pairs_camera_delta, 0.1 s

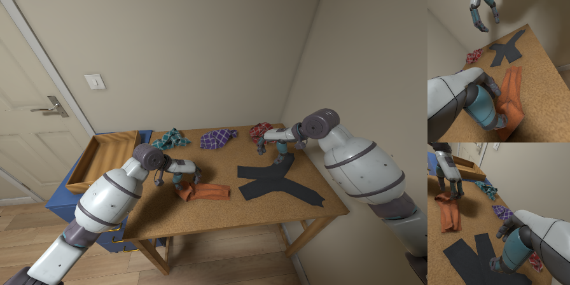R 246 58 709, 0 75 66, -65 -50 57, 55, tips 21 20 153, 30 96 155, 6 96 154. L -119 189 741, 0 75 66, -86 34 -38, 54, tips 21 -22 153, 30 -96 155, 6 -97 155. Base. Head -6 41. Camera 1505, 0 -75 -66

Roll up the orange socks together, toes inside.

R: position x=+0 y=+0 z=+0 grip=+1 thumb thumb_x=+0 thumb_y=+0 thumb_z=+0 index index_x=+0 index_y=+0 index_z=+0 middle middle_x=+0 middle_y=-1 middle_z=+0 | L: position x=-3 y=+9 z=+7 rotation rx=-2.0 ry=-5.4 rz=-0.7 grip=-8 thumb thumb_x=+0 thumb_y=-4 thumb_z=+0 index index_x=+0 index_y=+5 index_z=+0 middle middle_x=+0 middle_y=+6 middle_z=+0 | base forward=+0 left=+0 turn_left=+0.0
